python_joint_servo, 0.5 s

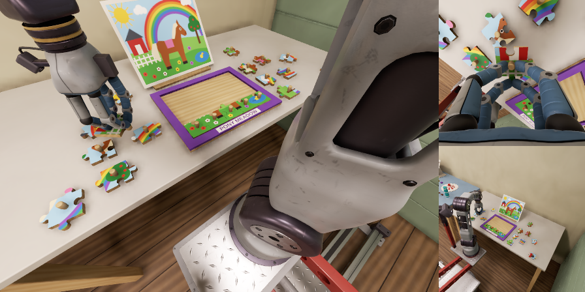R joints -27 -3 119 0 63 64, 643 173 84, 0 0 -100, 80 -60 -1, 7, tips 18 -12 147, 18 12 147, -18 6 146, -18 -6 146. Torso joints 124. Base. Camera 302 146 328, 49 -36 -79, -59 -81 0
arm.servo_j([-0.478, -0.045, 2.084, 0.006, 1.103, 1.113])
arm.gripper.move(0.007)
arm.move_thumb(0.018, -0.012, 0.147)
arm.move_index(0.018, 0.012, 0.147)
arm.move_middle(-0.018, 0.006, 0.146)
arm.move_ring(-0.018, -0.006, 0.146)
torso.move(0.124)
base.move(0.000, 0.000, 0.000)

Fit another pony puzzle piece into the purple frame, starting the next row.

arm.servo_j([-0.216, -0.173, 2.212, -0.006, 1.101, 1.577])
arm.gripper.move(0.000)
arm.move_thumb(0.018, -0.005, 0.144)
arm.move_index(0.018, 0.002, 0.143)
arm.move_middle(-0.018, 0.001, 0.144)
arm.move_ring(-0.018, -0.001, 0.143)
